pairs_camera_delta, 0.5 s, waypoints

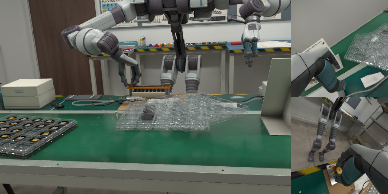R -84 -77 1599, 7 96 26, 84 -20 51, 23, tips 22 37 153, 33 80 154, 9 79 154. L 454 -157 1318, 6 96 26, 18 -27 95, 30, tips 22 -23 153, 22 -92 155, 9 -54 92. Base. Camera 441, -6 -96 -27

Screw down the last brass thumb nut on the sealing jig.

R: position x=-1 y=+0 z=+1 rotation rx=+0.6 ry=-2.7 rz=+0.1 grip=-9 thumb thumb_x=+1 thumb_y=+5 thumb_z=-1 index index_x=+0 index_y=-3 index_z=-1 middle middle_x=+0 middle_y=-5 middle_z=-1 | L: position x=+0 y=-1 z=+0 rotation rx=-0.1 ry=+0.0 rz=+0.1 grip=+1 thumb thumb_x=+0 thumb_y=+0 thumb_z=+0 index index_x=+0 index_y=+0 index_z=+0 middle middle_x=+0 middle_y=+0 middle_z=+0 | base forward=+0 left=+0 turn_left=+0.0
